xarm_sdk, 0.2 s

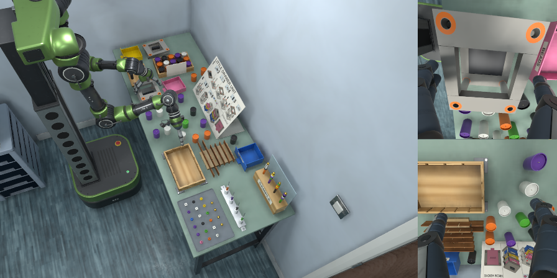R 458 -385 179, 0 0 -100, -9 100 0, 126, tips 0 -75 146, 12 74 147, -12 74 147. L 427 40 105, 0 0 -100, 100 3 0, 126, tips 0 82 142, 12 -81 142, -12 -81 142. Base. Camera 139 -1305 1669, 27 46 -84, 91 -40 7
right.set_servo_cartesian([458.2, -384.7, 178.7, 179.7, 0.0, -175.0])
right.set_gripper_position(850)
right.move_thumb(0.0, -74.9, 145.6)
right.move_index(11.5, 73.7, 146.7)
right.move_middle(-11.5, 73.7, 146.7)
left.set_servo_cartesian([427.5, 40.1, 104.6, 179.9, -0.1, 91.6])
left.set_gripper_position(850)
left.move_thumb(0.0, 82.1, 141.5)
left.move_index(11.5, -80.7, 142.4)
left.move_middle(-11.5, -80.6, 142.3)
base.move(0.0, 0.0, 0.0)

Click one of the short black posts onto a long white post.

right.set_servo_cartesian([458.3, -384.7, 178.6, 179.7, 0.0, -175.0])
right.move_index(11.5, 73.6, 146.8)
right.move_middle(-11.5, 73.6, 146.8)
left.set_servo_cartesian([427.6, 40.1, 115.1, 179.9, -0.1, 91.7])
left.move_thumb(0.0, 82.8, 141.1)
left.move_index(11.5, -81.0, 142.1)
left.move_middle(-11.5, -81.1, 142.7)
